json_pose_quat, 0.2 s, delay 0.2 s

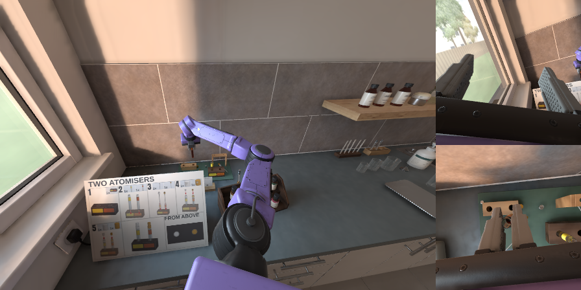R 403 -718 183, 22 -43 -88, -89 -46 0, 15. L 345 143 593, 52 -82 23, -66 -56 -50, 94. Base. Head -75 33. Camera 74 -86 648, 22 -81 -54, -96 -26 0
{"right": {"position": [0.403, -0.718, 0.183], "rotation": [0.128, 0.827, -0.504, 0.212], "gripper": 0.015}, "left": {"position": [0.345, 0.143, 0.593], "rotation": [0.178, 0.446, -0.434, 0.762], "gripper": 0.094}, "base": [0.000, 0.000, 0.000], "head": [-1.304, 0.572]}

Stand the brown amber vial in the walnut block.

{"right": {"position": [0.264, -0.728, 0.199], "rotation": [0.140, 0.794, -0.556, 0.202], "gripper": 0.009}, "left": {"position": [0.344, 0.143, 0.593], "rotation": [0.178, 0.447, -0.434, 0.762]}}
